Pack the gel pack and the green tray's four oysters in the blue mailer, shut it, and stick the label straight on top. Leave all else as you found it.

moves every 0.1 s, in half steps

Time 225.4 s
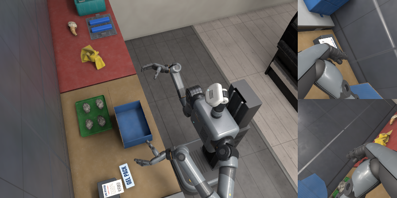C556 R490841536435497424426484565096t517487622i529606624m506607625r482607621e568903495 L482822380416501555550463578096t517513622i529394624m506393625r482393621e586838308

hold
B496500495
B485500482
B472501464
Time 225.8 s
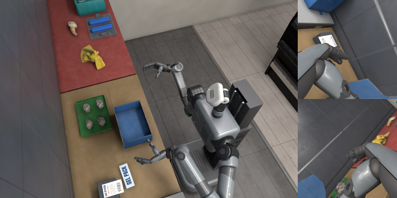C556 R497841541432497426427484567096t517487622i529606624m506607625r482607621e571903496 L483823384418502557553463576096t517513622i529394623m506393625r482393621e586838309

R511498507 L507494507 B460502448
B451503439
B447503436
R502498500 B448503437
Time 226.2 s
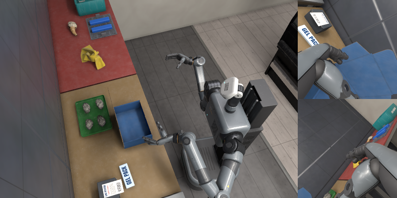C556 R540841565420497440442484580096t517487622i529606623m506607625r482607621e602903507 L497822415430501572566464565096t517513622i529394623m506393625r482393621e582838320

B452503442
B460502452
B471501467
R494500497 B486501485
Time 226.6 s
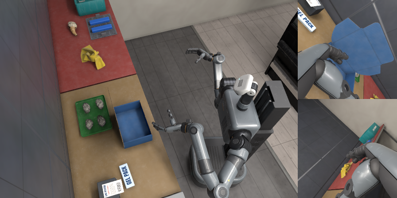C556 R574840577412496452453484587096t517487622i529606623m506607625r482607621e630903511 L511822433441501580575464556096t517513622i529394623m506393625r482393621e582838329

R489500495 L493504495
hold
hold
hold
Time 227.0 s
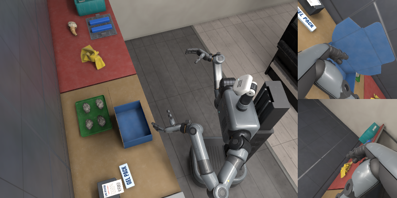C556 R572841576413497451452484587096t517487622i529606623m506607625r482607621e630903511 L510822432440501580574463556096t517513622i529394623m506393625r482393621e582838329

hold
hold
hold
hold
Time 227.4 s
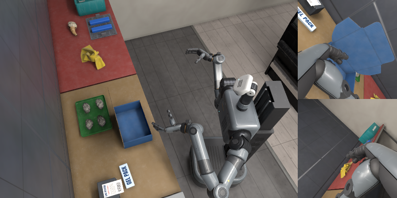C556 R572841577413497452453484587096t517487622i529606623m506607625r482607621e631903511 L510822433440501580574463556096t517513622i529394623m506393625r482393621e582838329

hold
B500500500
hold
Lr501511502
Lr504542495
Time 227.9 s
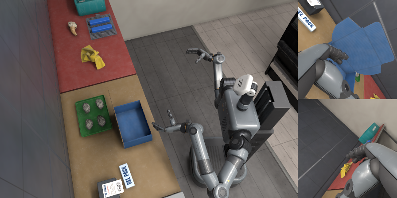C556 R572841577413497452453484587096t517487622i529606623m506607625r482607621e631903511 L510822433440501580574463556096t517513622i529394623m506393625r483401622e582838330

Lr505563468
Lr504551450
Lr501523457
hold
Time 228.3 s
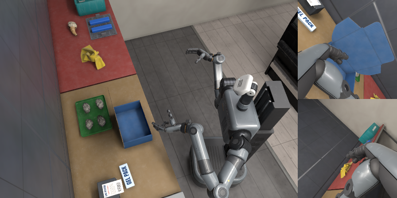C556 R572841577413497452453484587096t517487622i529606623m506607625r482607621e631903511 L510822433440501580574463556096t517513622i529394623m506393625r487461573e582838329

Lr500501493
Lm500501500r500499495
L492502503506504497500t500494502i499506501m500506500
L479506509516512496500t500489502i499511501m500512500
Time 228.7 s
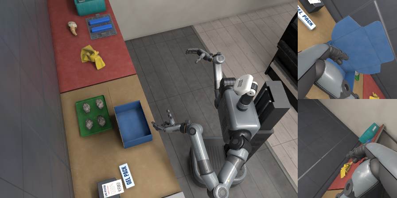C556 R572841577413497452453484587096t517487622i529606623m506607625r482607621e631903511 L509822433443499582575461553096t517510623i529398625m506397625r487460567e582839330

L463508507529518494500t500488501i499507501m500512500
L450510501539522493500t500495500i500505500m500505500
L444508487548520494500t500497500i500504500m500503500
L442506473552516497500t500497501i500503500m500503500
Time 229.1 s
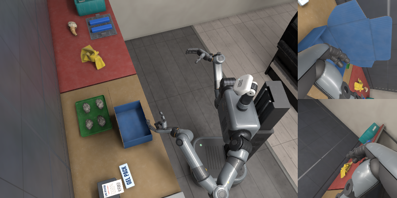C556 R572841577413497452453484587096t517487622i529606623m506607625r482607621e631903511 L498823433454475586579444526078t517501624i528407625m506406625r487460567e585847330

L446506461555512501500t500488501i500505501m500507500r500500497
L454506454555508503500t500497500i500501500m500501500r500500499
L461504453555506503500t500492500i500505500m500503500r500500498
L470502454557504503500t500506499i500498499m500497500r500500502
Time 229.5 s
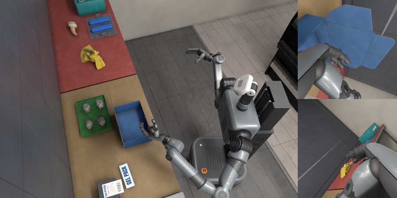C556 R572841577413497452453484587096t517487622i529606624m506607625r482607621e631903511 L489823423460441571581441496066t517493624i527411625m506410625r487460565e589857331

L476500455557502501500
L478500454555500501500
L482500456555500501500
L485502460557498501500
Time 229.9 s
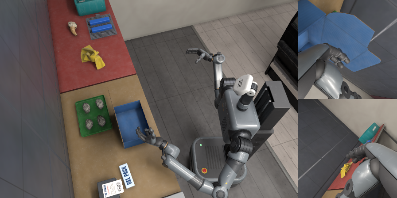C556 R572841577413497452453484587096t517487622i529606623m506607625r482607621e631903511 L484822412460417540581448472075t517499624i528407624m506407625r487460567e591869337

L485506464556496499500
L485508466554496495500
L485510466554496495500
L485512466556496495500
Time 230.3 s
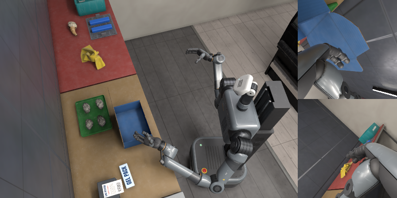C556 R572841577413497452453484587096t517487622i529606624m506607625r482607621e631903511 L480824403457410502580461455076t517499624i528407624m506407625r487460567e593885352

L483516462556494493500e509558600
L483514460554492493500e506550608
L482516458554490493500e505538612
L482520456554490495500e501526615
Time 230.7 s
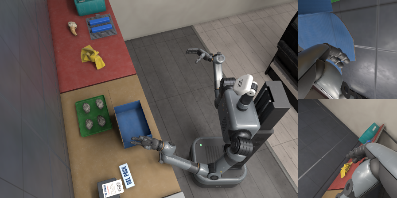C556 R572840577413497452453484587096t517487622i529606623m506607625r482607621e631903511 L476827392453420463582477447076t517499624i528407624m506407625r487460567e595896374

L482522454554488495500e495512601
L478530456554488493500e488502580
L495502495502500500500
L495502495
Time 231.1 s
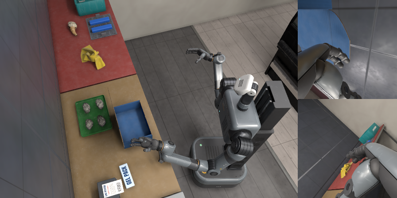C556 R573841577413497452453484587096t517487622i529606623m506607625r482607621e631903511 L477827390454423456582482446076t517499624i528407624m506407625r487460567e595897381

hold
hold
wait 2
Le496496484
Le494492471
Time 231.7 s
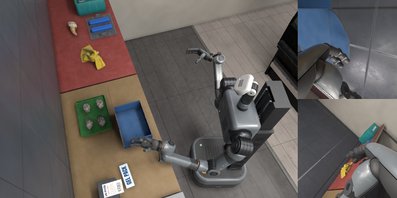C556 R573840577413497452453484587096t517487622i529606623m506607625r482607621e631903511 L477827389454423456582482446076t517499624i528407624m506407625r487460567e594897380

Le493490465
L496502501e494492471
L502490498e499500494
L512472496e504504514
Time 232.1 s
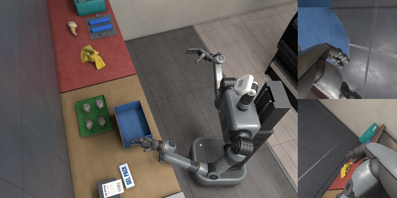C556 R572841576413497452453484587096t517487622i529606624m506607625r482607621e631903511 L477826389454423456582481446076t517499624i528407624m506407625r487460567e594896375

L527452492e503504520
R502498500 L533448488e501500508
L525458489500498500500e497496490
R496500499 L515470492
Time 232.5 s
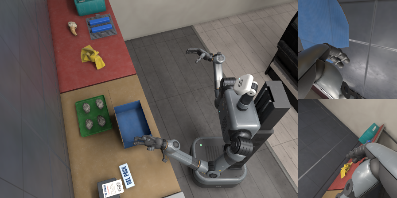C556 R572840577412497452453484587096t517487622i529606624m506607625r482607621e631903511 L482816387454423456582481446076t517499624i528407624m506407625r487460567e594896377

L508486497
hold
R502500500
hold
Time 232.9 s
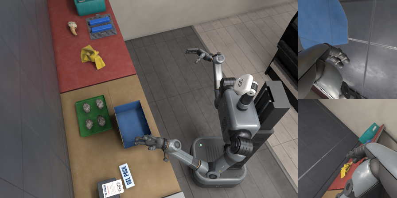C556 R572840576413497452453484587096t517487622i529606623m506607625r482607621e630903511 L483814387454423456582481447076t517499624i528407624m506407625r487460567e593895376

hold
L493502493508500499500
L483506478522500497500e486494502
L469514462538498495500e474488501
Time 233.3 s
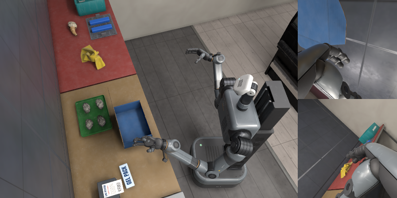C556 R572841576413497452453484587096t517487622i529606623m506607625r482607621e630903511 L481815383453429447582486445076t517499624i528407624m506407625r487460567e592895376

L456524445556496493500e464482505
L447536434573494490500e455476510
R502500502 L443552433586492491500e447470513
L441566437597486489500e444464516
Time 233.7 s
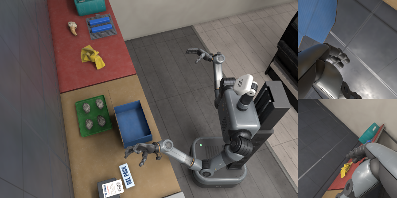C556 R572841577413497452453484587096t517487622i529606623m506607625r482607621e631903511 L469826367454473415585512450076t517499624i528407624m506407625r487460567e583890378

L447578449603482488500e440458520
L457584465605476488500e440454522
R500500498 L469586482603470488500e442450522
L484580502597464487500e446448521
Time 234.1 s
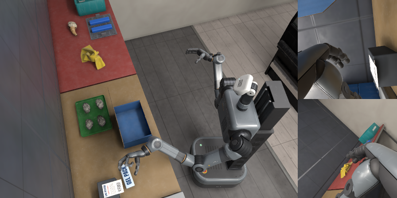C556 R572840576413497452453484587096t517487622i529606623m506607625r482607621e631903511 L461847361473546415594531487076t517499624i528407624m506407625r487460567e570880382

L496570519587462485500e452448520
L504556530573462484500e460450519
L510542533560464484500e466454517
L514528532547470486500e474464514
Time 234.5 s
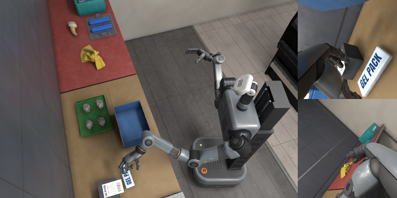C556 R572841576413497452453484587096t517487622i529606623m506607625r482607621e631903511 L463860368501585447595516527076t517500624i528407624m506407625r487460567e561869386

R500500500 L514516526533478488500e481472511
L510508517519486491500e489482508
L505504507510492497500e495490505
L502502502
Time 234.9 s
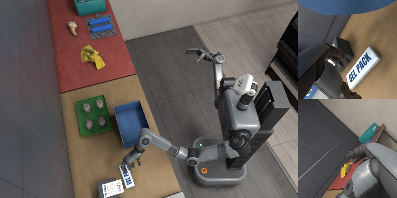C556 R572841576413497452453484587096t517487622i529606623m506607625r482607621e631903511 L465862371510591459592507538076t517500624i528407624m506407625r487460567e558865388

hold
hold
L496500499
L483506494500502500500e495490491
L468514490e491482489
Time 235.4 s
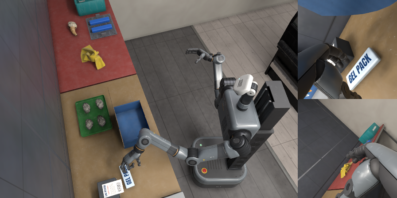C556 R572841577413497452453484587096t517487622i529606623m506607625r482607621e631903511 L464863371510591459593507537076t517500624i528407624m506407625r487460567e558864387

L459526483
L459538481498502500500
L474544485
L492548489
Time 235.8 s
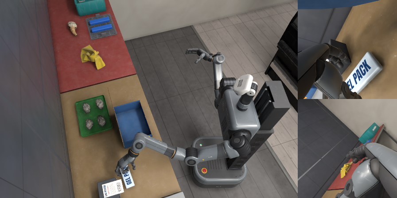C556 R572841576413497452453484587096t517487622i529606623m506607625r482607621e631903511 L456870367510590458593507536076t517500624i528407624m506407625r487460567e556861386

L503542492
L503532494
L501518496
hold
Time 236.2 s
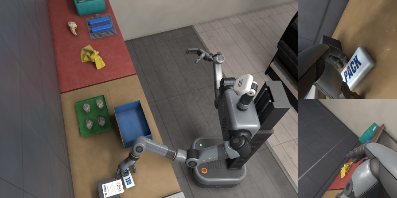C556 R572841576413497452453484587096t517487622i529606623m506607625r482607621e631903511 L456877366509590458593507536076t517500624i528407624m506407625r487460567e558864386

hold
Lt500495500i499506500m500505500
hold
Lt500495500i499506500m500505500
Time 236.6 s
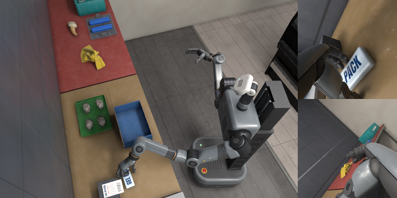C556 R572841576413497452453484587096t517487622i529606623m506607625r482607621e631903511 L456877366510590458593507536068t516497623i527412624m506412625r487460567e558864386

Lt501495500i499506500m500505500
Lt501495500i499506500m500505500
Lt501495500i499506500m500505500
Lt501494500i499505500m500505500
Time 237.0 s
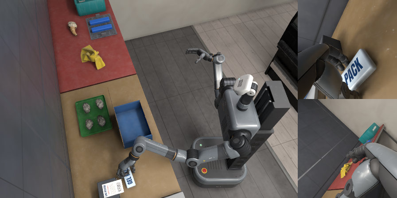C556 R572841576413497452453484587096t517487622i529606623m506607625r482607621e631903511 L456877366510590458593507536058t516493623i527419624m506417625r487460567e558864386

Lt500494500i500505500m500505500
Lt500495500i500505500m500505500
Lt500499500i500500501m500505500
Lt501495500i500501500m500501499
Lt501488500i500504500m500503499r500500497
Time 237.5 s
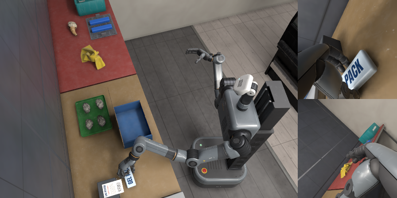C556 R572841576413497452453484587096t517487622i529606623m506607625r482607621e631903511 L456877366509590458593507536052t516490623i526422625m506421625r487460567e558864386

Lt501482498i499508498m500506498
Lt502482498m500508498r500500497
L502488502t502482498i499510499m500509498r500500497
L507464505500502500500t502482498i499510499r500500497
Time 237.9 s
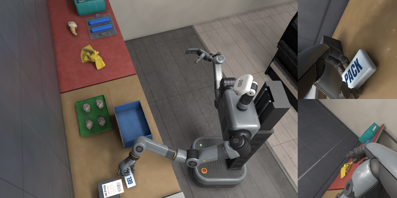C556 R572841576413497452453484587096t517487622i529606623m506607625r482607621e631903511 L457876366510590458593507536049t516488623i526422625m506423624r487460563e558864386

L520444515500506502500r500500497
L542434531498514502500i499511498m500506499r500500497
L561436546497518504500
L568442558497520504500r500499497e524534485
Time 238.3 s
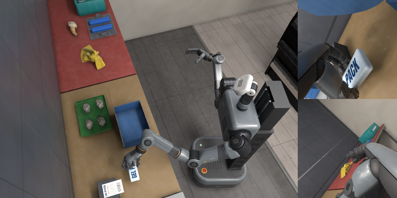C556 R572841576413497452453484587096t517487622i529606623m506607625r482607621e631903511 L467862374502590456596510525048t516487624i526422625m506424624r487460559e560868386

L561446567497520504500e516520486
L548446572496520503500
L529448585498518500500r500499499e490488515
L506454594498512500500e476468519
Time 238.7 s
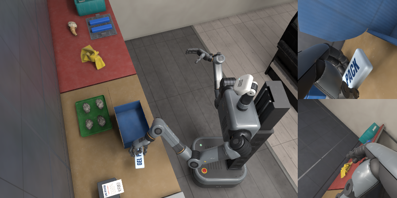C556 R572841576413497452453484587096t517487622i529606623m506607625r482607621e631903511 L475851391493589454599513511048t516487624i526422625m506424624r487458557e562870385

L489462598498508498500e470458534
L477470598500508498500
L469476599500508498500
L467482599500506498500
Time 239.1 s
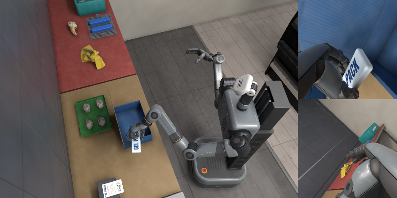C556 R572841576413497452453484587096t517487622i529606623m506607625r482607621e631903511 L470845413492588454599512506048t516487624i526422625m506424624r487458557e556860395

L467494599500508498500
L468510597500512498500
L472530590502516498500
L477550584504520497500
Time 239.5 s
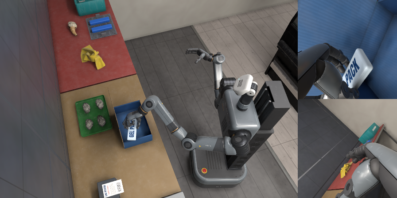C556 R572841577413497452453484587096t517487622i529606623m506607625r482607621e631903511 L463849434490589455600509496048t516487624i526422625m506424624r487458557e554852407

L481568573506522497500e505506507
L486580562504522497500e500510484
L490586546504518497500e499514474
L494582533504514499500e500516472
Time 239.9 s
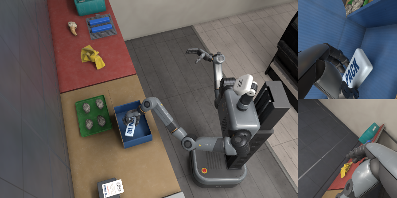C556 R572841576413497452453484587096t517487622i529606623m506607625r482607621e631903511 L460866447486590458598507482048t516487624i526422625m506424624r487458557e554853407

L496568519504508499500e503516477
L499552508e504516487
L500532502502502500500
hold
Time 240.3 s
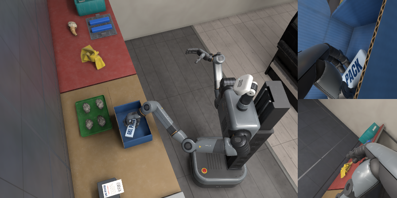C556 R572841576413497452453484587096t517487622i529606623m506607625r482607621e631903511 L460876449485590460598507479048t516488624i526422625m506424624r487458557e555856404

hold
L500502498
hold
Lt500491499i500505499m500502500
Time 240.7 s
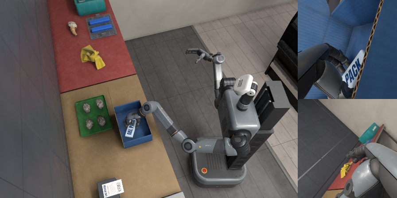C556 R572841576413497452453484587096t517487622i529606623m506607625r482607621e631903511 L460876449485590460598507479048t516488624i526422625m506424624r487458557e555856404

Lt500499500i500501500m500501500
Lt500501500i500499500m500499500
Lt500502500i500499500m500498500
Lt500502500i500498500m500497500
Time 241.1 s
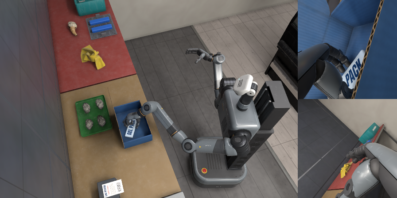C556 R572841576413497452453484587096t517487622i529606623m506607625r482607621e631903511 L460876449485590460598507479052t516490624i527420625m506423624r487458557e555856404

Lt500502500i500497500m500496500
Lt500506500i501493500m500491501r500501504
Lt500504500r500502506
Lm500494500r500502506
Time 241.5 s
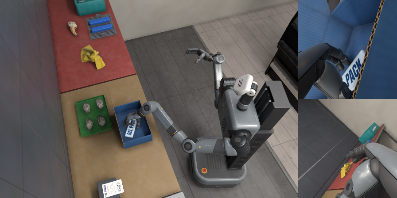C556 R572841576413497452453484587096t517487622i529606623m506607625r482607621e631903511 L460876449485590460598507479064t516494624i527413625m506414625r487460561e555856404

Lt501500500r500501505
L504486501m500499500r500500504
L508462501502502500500e491482489
L522438501510504497500e483472466
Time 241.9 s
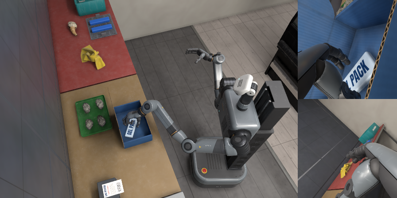C556 R572841577413497452453484587096t517487622i529606623m506607625r482607621e631903511 L461870449485591462597507478065t517494624i527413625m506412624r487460566e554855403

L542422500519506493500r500500501e481470446
L559418502525508491500e488480443
L571424503529512488500e496498456
L579440502532512486500e506520467
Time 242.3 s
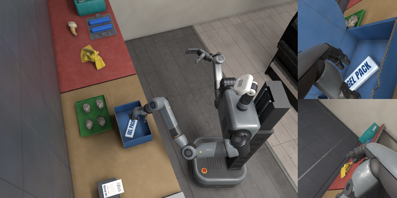C556 R572841576413497451453484587096t517487622i529606623m506607625r482607621e631903511 L475854450489598481596505472065t517494624i527413625m506413624r487460567e552851391

L583458501532512484500
L589480498532512484500
L596504493530512484500
L598526491528510482500
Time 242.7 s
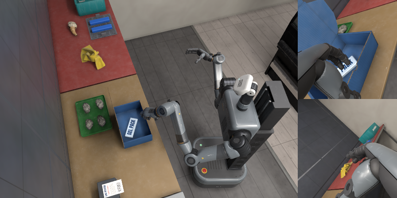C556 R572841576413497451453484587096t517487622i529606623m506607625r482607621e631903511 L496851450500600505593502464065t517494624i527413625m506413624r487460567e557862386

L593544490524508483500
L587558489522506483500
L583568487520506483500
L579574488518504485500
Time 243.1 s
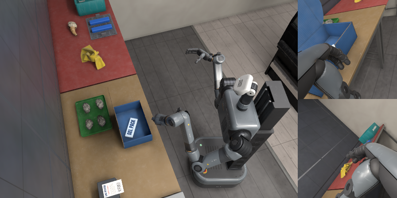C556 R572841576413497451453484587096t517487622i529606623m506607625r482607621e631903511 L515864448511597521592498460065t517494624i527413625m506413624r487460567e570880381

L577578488516504486500
L575578486514504486500
L571580487515504488500
L569582489515504488500
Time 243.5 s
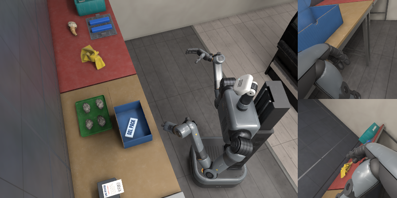C556 R572841576413497451453484587096t517487622i529606623m506607625r482607621e631903511 L532882446521592532590495457065t517494624i527413625m506413624r487460567e591894376

L569584489517506488500e619540484
L565584487517506488500e624532492
L563586488517504488500
L563586490517504490500
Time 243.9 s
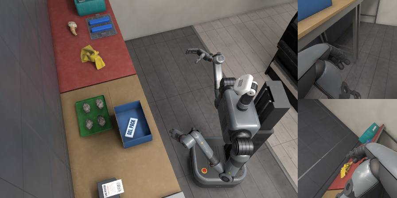C556 R572841576413497452453484587096t517487622i529606623m506607625r482607621e631903511 L546900444530585542588493453065t517494624i527413625m506413624r487460567e618901372

L563588490519504489500
L561590490519504487500
L559592490519506489500
L557594488519506489500
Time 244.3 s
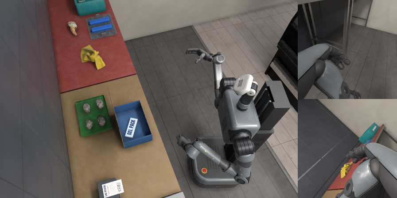C556 R572841576413497452453484587096t517487622i529606624m506607625r482607621e631903511 L560920442539576553585493448065t517494624i527413625m506413624r487460567e641899368

L555592491519504489500
L555592491519504489500
L555592491519506489500
L555590491517506490500
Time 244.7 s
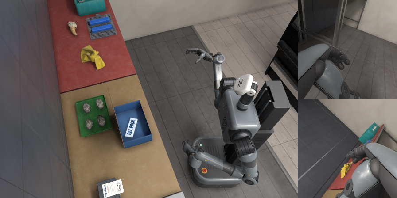C556 R572841576413497452453484587096t517487622i529606623m506607625r482607621e631903511 L573940440547564561583494444065t517494624i527413625m506413624r487460567e652895366

L559590492517506490500
L564588494517504492500
L568584493517504492500
L574576494515504490500
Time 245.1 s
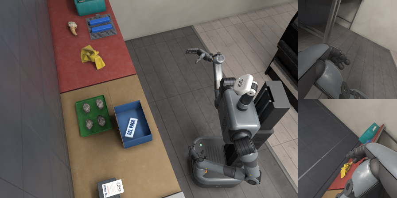C556 R572841576413497452453484587096t517487622i529606623m506607625r482607621e631903511 L588959439553552567580495440065t517494624i527413625m506413624r487460567e655893366

L580570496511506491500
L586558497507506493500
L595542500503504494500
L599526503499502494500
